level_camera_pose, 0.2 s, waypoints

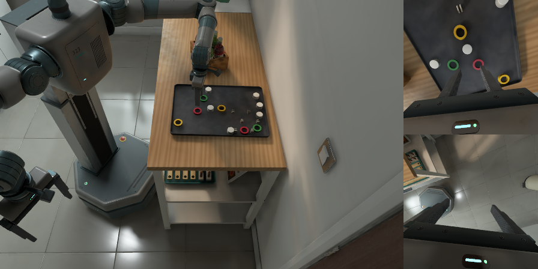R -403 791 287, 0 100 0, -45 0 -90, 128. L 23 1007 964, 0 100 0, -20 0 -98, 58. Base. Camera 1941, 3 80 59, 100 -4 0
R399698322500600500455500410128 L506752491500600500480500402058 B500500500

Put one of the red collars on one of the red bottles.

L505757484500600500479500402058
